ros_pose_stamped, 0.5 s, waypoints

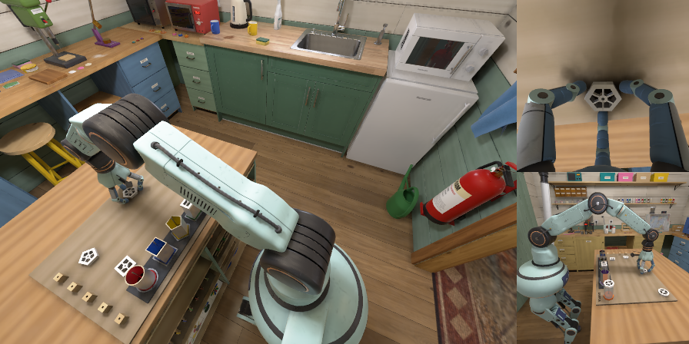R 621 -42 25, 1 0 -100, 62 78 0, 57, tips 0 -36 146, 31 18 147, -32 18 147. Base. Camera 2 141 669, 24 -57 -78, -92 -39 0
pose: {position: {x: 0.6205, y: -0.0423, z: 0.0248}, orientation: {x: 0.329, y: 0.944, z: 0.000, w: 0.003}}
gripper: {position: 0.0565}
thumb: {thumb_x: 0.0000, thumb_y: -0.0363, thumb_z: 0.1463}
index: {index_x: 0.0313, index_y: 0.0181, index_z: 0.1468}
middle: {middle_x: -0.0315, middle_y: 0.0181, middle_z: 0.1467}
base: {forward: 0.0000, left: 0.0000, turn_left: 0.000}

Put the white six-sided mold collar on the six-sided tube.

pose: {position: {x: 0.6204, y: -0.0422, z: 0.0244}, orientation: {x: 0.329, y: 0.944, z: 0.000, w: 0.003}}
gripper: {position: 0.0463}
thumb: {thumb_x: 0.0000, thumb_y: -0.0323, thumb_z: 0.1463}
index: {index_x: 0.0263, index_y: 0.0151, index_z: 0.1468}
middle: {middle_x: -0.0266, middle_y: 0.0151, middle_z: 0.1467}
base: {forward: 0.0000, left: 0.0002, turn_left: 0.000}
